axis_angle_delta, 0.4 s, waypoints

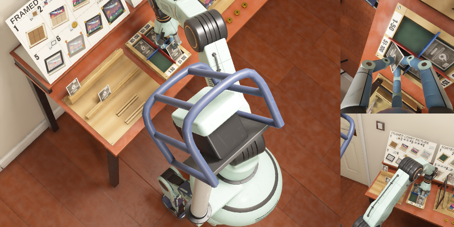R 450 -136 59, -33 -6 -94, 93 15 -34, 17, tips 0 -17 146, 14 8 146, -15 8 146. Base. Camera -124 543 1675, 20 -29 -94, -63 -77 10

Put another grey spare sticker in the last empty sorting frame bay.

position: 4.9 0.8 0.1; rotation: 0.15 -0.99 0.01 8.0; gripper: 1.7; middle: 0.0 0.0 0.0
base: 0.0 0.0 0.0
